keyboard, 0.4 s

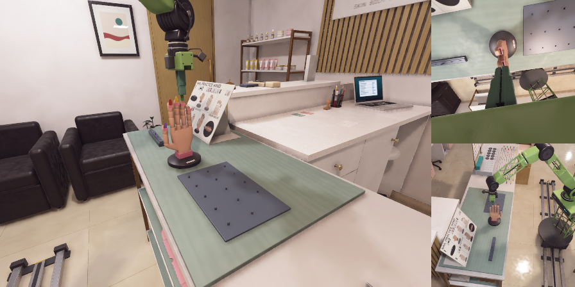R -120 98 695, 0 100 0, 59 0 -81, 0. Base. Camera 362, -1 37 93, 100 3 0

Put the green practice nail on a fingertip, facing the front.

> f10 x1
